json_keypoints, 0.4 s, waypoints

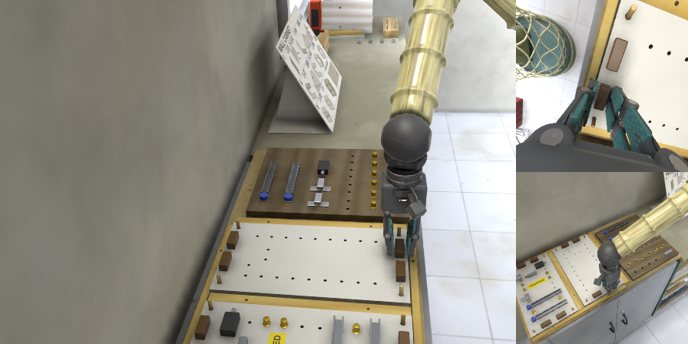R 588 -50 60, 0 0 -100, 99 -14 0, 26. Base. Camera 770 837 777, 8 -85 -52, -100 -4 -9
{"arm": {"points": [588.2, -49.7, 179.7, 565.7, -46.6, 59.7, 610.9, -52.8, 59.7]}, "base": [0.0, 0.0, 0.000]}

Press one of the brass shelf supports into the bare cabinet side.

{"arm": {"points": [590.9, -61.2, 208.5, 568.5, -58.0, 88.5, 613.7, -64.2, 88.5]}, "base": [0.1, 0.0, 0.000]}
